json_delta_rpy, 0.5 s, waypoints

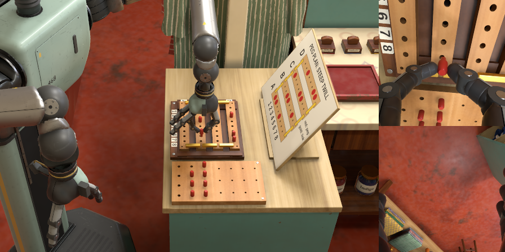R 421 -382 282, 0 0 -100, 0 100 0, 126, tips 0 -75 145, 23 74 147, 0 74 147, -23 74 147. L 459 235 62, -3 -1 -100, 89 46 -3, 9, tips 0 15 145, 23 -94 136, 0 -12 146, -23 -94 136. Base. Camera 1007 -999 1300, -32 67 -67, 90 44 1

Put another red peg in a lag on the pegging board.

{"right": {"position": {"x": 0.0, "y": 0.0, "z": 0.3}, "rotation": {"roll": -0.1, "pitch": 0.0, "yaw": 0.0}, "thumb": {"thumb_x": 0.0, "thumb_y": 0.1, "thumb_z": 0.0}, "index": {"index_x": 0.0, "index_y": -0.1, "index_z": 0.0}, "middle": {"middle_x": 0.0, "middle_y": -0.1, "middle_z": 0.0}, "ring": {"ring_x": 0.0, "ring_y": -0.1, "ring_z": 0.0}}, "left": {"position": {"x": -19.8, "y": 126.5, "z": -0.1}, "rotation": {"roll": 0.2, "pitch": 0.5, "yaw": 0.0}, "grip": 0.00, "thumb": {"thumb_x": 0.0, "thumb_y": -2.0, "thumb_z": 0.0}, "index": {"index_x": 0.0, "index_y": -0.3, "index_z": -0.1}, "middle": {"middle_x": 0.0, "middle_y": 3.5, "middle_z": -1.5}, "ring": {"ring_x": 0.0, "ring_y": 0.1, "ring_z": 0.1}}, "base": {"forward": -0.1, "left": -0.1, "turn_left": 0.0}}
